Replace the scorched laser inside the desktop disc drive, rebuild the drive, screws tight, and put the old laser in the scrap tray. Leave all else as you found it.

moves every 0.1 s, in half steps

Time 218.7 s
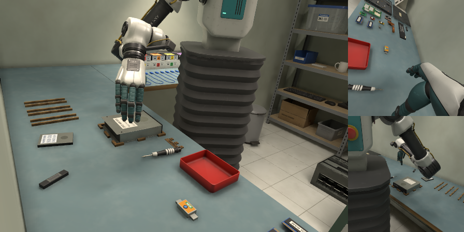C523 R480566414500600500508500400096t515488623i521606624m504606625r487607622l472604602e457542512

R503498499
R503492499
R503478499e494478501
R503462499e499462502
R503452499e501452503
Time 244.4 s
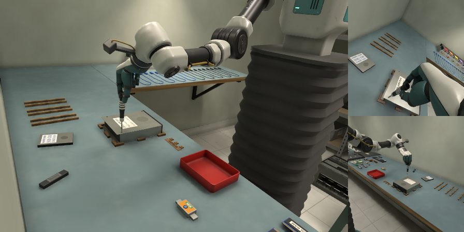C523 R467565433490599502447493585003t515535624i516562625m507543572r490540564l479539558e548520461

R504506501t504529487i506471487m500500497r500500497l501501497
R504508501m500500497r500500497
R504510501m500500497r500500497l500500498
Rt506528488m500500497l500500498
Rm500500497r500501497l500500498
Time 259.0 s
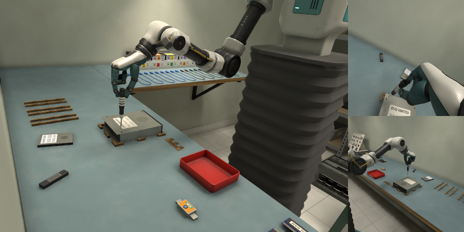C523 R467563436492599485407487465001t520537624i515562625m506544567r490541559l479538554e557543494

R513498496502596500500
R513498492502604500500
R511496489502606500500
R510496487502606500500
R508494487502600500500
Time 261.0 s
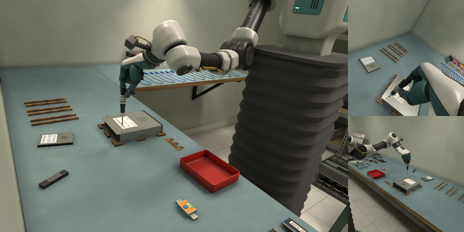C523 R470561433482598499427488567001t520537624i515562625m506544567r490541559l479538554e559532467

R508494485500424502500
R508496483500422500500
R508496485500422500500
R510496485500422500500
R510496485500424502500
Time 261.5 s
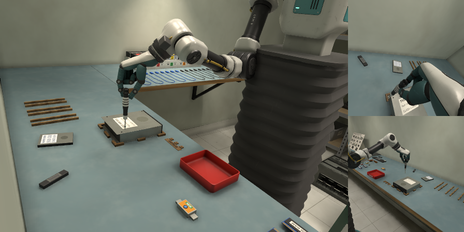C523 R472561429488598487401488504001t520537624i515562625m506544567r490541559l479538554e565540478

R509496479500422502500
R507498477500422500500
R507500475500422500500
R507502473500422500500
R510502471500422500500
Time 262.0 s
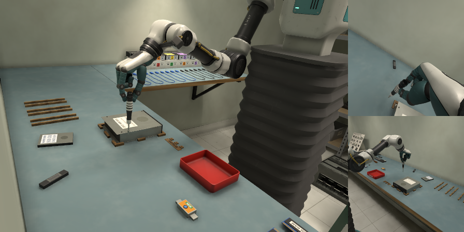C523 R474561422498598482422487439001t520537624i515562625m506544567r490541559l479538554e557541488

R510502469500422498500
R510504471500422498500
R511506473500424502500
R527518481496428518500
R543530491488432533500
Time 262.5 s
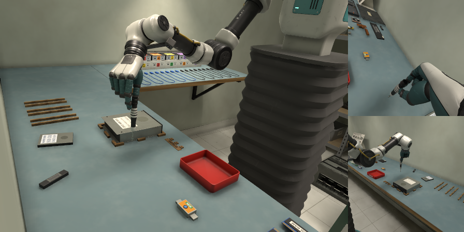C523 R477564415505598483480485403001t520537624i515562625m506544567r490541559l479538554e543535489

R552538503485436538500
R549536510485438540500
R542536515485436540500
R536536521485436540500
R525532525483436540500
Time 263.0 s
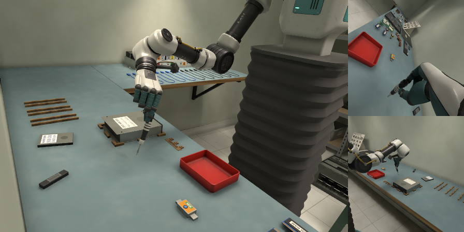C523 R488574417484593466543476413001t520537624i515562625m506544567r490541559l479538554e548540498

R518528533483436540500
R512524536485436542500
R510524535485436542500
R504524535485436540500
R498522534487442537500
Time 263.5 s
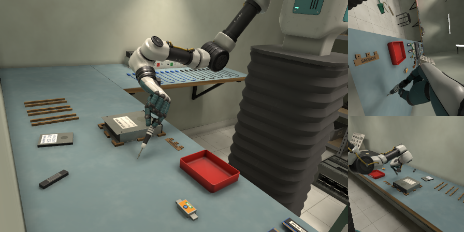C523 R490581425478578442589492455001t520537624i515562625m506544567r490541559l479538554e544539504

R498514528497470522500
R501508520509500505500
R513508510519518494500
R524508503521524491500
R530512500524526489500
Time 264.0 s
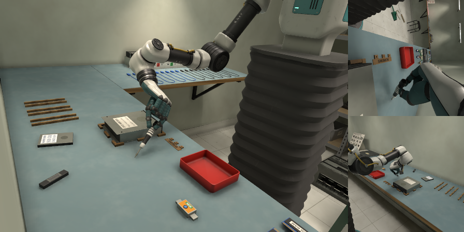C523 R492585430476582448591500458000t520537624i515561625m506544567r490541559l479538554e546540505

R531516496524528489500
R531518494524528487500
R529518492522528487500l500499501
R528518489520528484500i500499500
R517512492513518490500
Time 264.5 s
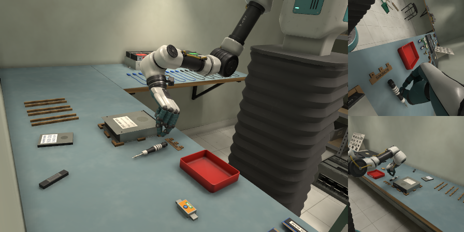C523 R499591429477593471577500437000t519542623i516557624m506544566r490541559l479538554e555543500

R506502497
hold
hold
R502500498509504491500t497493501i499506501m500499506r500499505l500501503
R501504496518508482500t496482502i499513501r500499504
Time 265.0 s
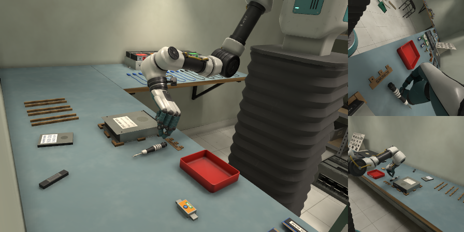C523 R500592429480595477575500434000t519540623i516558624m506544568r490541560l479538555e554543498

R499504494523508479500i499512501m500500505
R499506496523508479500m500500502r500500502l501500502
R499504496523510479500t499496500m500500502r500500502
R498504498521508480500r500500502l500501501
R500502500514504488500r500500502l500501501
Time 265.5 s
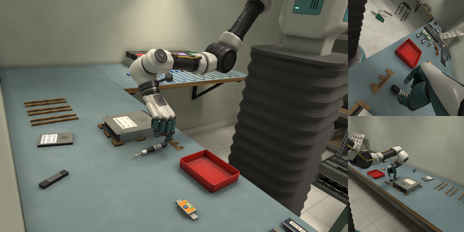C523 R499595429498600498569500428018t515524624i515570625m507543574r490540565l479538559e547536487

R502500500
R504498501
R504498501
hold
hold
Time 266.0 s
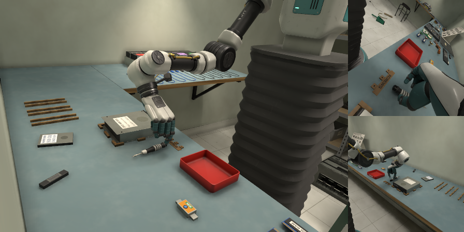C523 R500595429500600500569500427018t515524624i515570625m507543574r490540566l479539560e546535486

hold
hold
R500496498
hold
hold
hold
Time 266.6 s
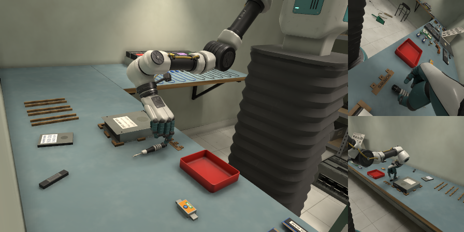C523 R499595429500600500569500427018t515524624i515570625m507543574r490540566l479539560e546535485

R502522498
R502542498
R504532501
hold
hold
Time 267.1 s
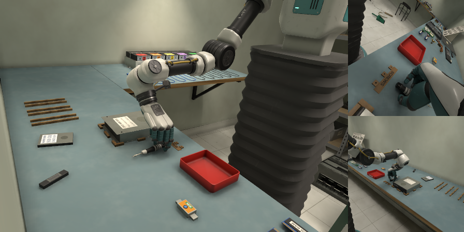C523 R499602429500600500569500427018t515524624i515570625m507543574r490540566l479539560e545534484

hold
hold
R502500498
R502502498
hold
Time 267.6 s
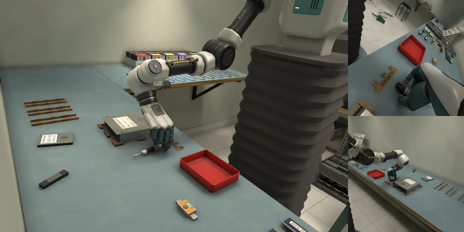C523 R499602429500600500569500428018t515524624i515570625m507543574r490540566l479539560e545534484

hold
Rt500505500i500496500
hold
R502500500t500505500i500495500
Rt500505500i500495500
Rt500505500i500494500
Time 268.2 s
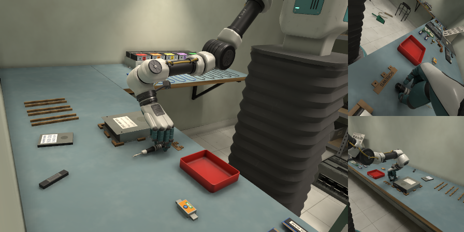C523 R499602429500600500569500428012t515529625i515567626m507543574r490540566l479539560e545534483

Ri500494500
Rt500505500i501492500
Rt500505500i501491499
Rt499505500i501490499
Rt500501499i501494498r500500499
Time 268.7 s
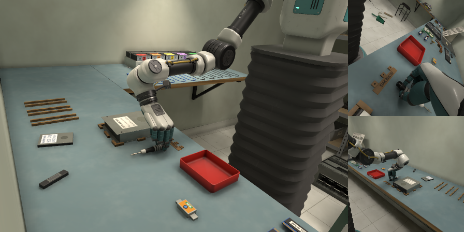C523 R500601428500600499569499428005t515534625i515563627m507543574r490540566l479539560e545533483

Rm500500499l500500499
hold
Rm500500498r500500499
hold
hold
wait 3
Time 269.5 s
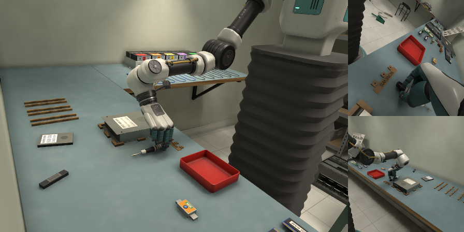C523 R499601428500600500569499428006t515532624i516562626m507543572r490540565l478539559e545533483

R501490504493500509500
R503478504486500518500
R506468503479500524500
R504464501477500525500
R502462500474500527500
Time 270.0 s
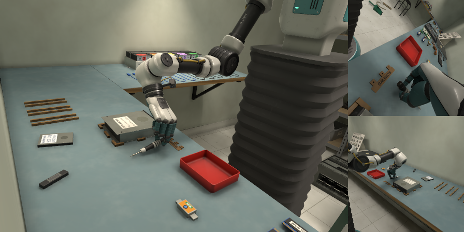C523 R499596429485598486569500428006t515532624i516561626m507543572r490540565l478539559e553541493

R499462496472500529500
R495464493472500529500
R493466491472498529500
R491468489472498529500
R491472489474500527500
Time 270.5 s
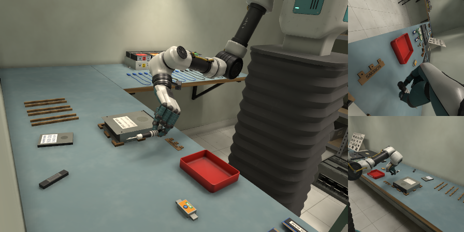C523 R496587426461584463569500428006t515532624i516561626m507543572r490540565l478539559e560546505

R493478489479500522500
R493482491484500518500
hold
R500494498496500503500
hold
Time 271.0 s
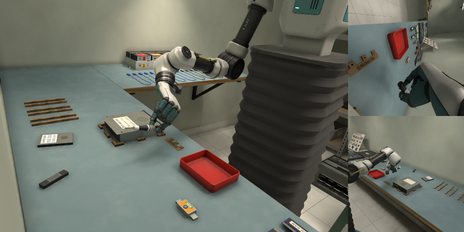C523 R494583424451573453569500428006t515532624i516561626m507543572r490540565l478539559e563547508

hold
R502498498t501505499i500495499
Rt502510497i501492498m500500499r500501498l501501498
Rt502515496i502488497m500500497r500500497
Rm500500497r500500497l501501497
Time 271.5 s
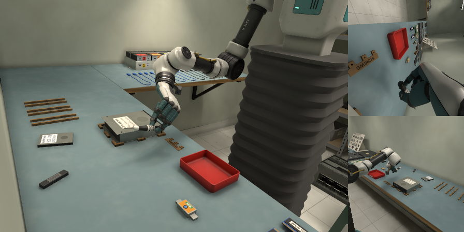C523 R494583424451573453569500428004t516533624i516561626m507543571r490541563l479540557e563547508

Rt501513496i501488496m500500497r500500497
Rt501512496i501487495m500500497r500500497l500500498
Ri502487496l501498499
Rm500500498
hold
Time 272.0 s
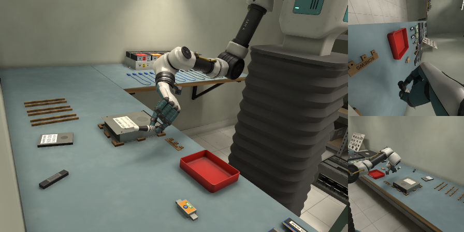C523 R494583424451573453569500428004t516534624i516561626m507544567r490540560l479539554e563547508

hold
hold
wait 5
R507504505509500491500t499503499i500494498m499500508r500500506l500501505
R511512509518500482500t500508498i501489497m500500505r500500504l500501503
R513518510523500477500t501512496i502486495m500501500r500501500l500501500
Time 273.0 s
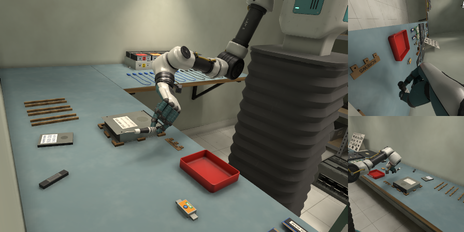C523 R495585425456579457569500428005t515533624i516561626m506543572r490540564l479539558e562547507

R513520510526500473500m500500497r500500497
R511524509528500471500t501513496m500500497r500500497l501500497
R509528507528500471500i501488496m500500497r500500497l501501498
R509530505528500471500
R506532503528500471500m500500497r500501497l500500498
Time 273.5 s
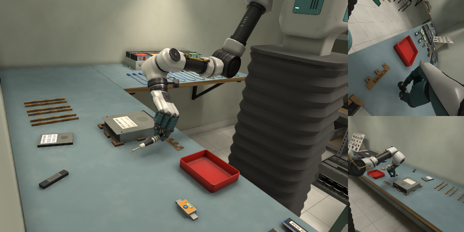C523 R498593428478595479569500428005t515533624i516560626m506544567r490540559l479540554e555543497

R504530501525500475500
R502526498523500477500m500500497l500501498
R500522498521500480500
R500518498516500484500m500501498r499501499l500501499
R502510500509500491500
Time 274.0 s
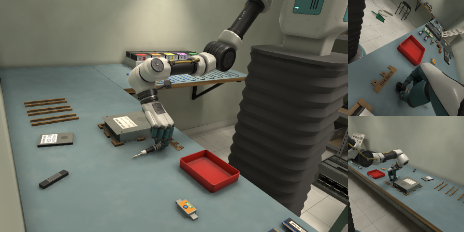C523 R499601429499600498569500428005t515533624i516560626m507544563r490541557l479541552e546534485

hold
Rr500501499l500501499
hold
Rt502510497i502491497
Rt501503499i501497499l500499500
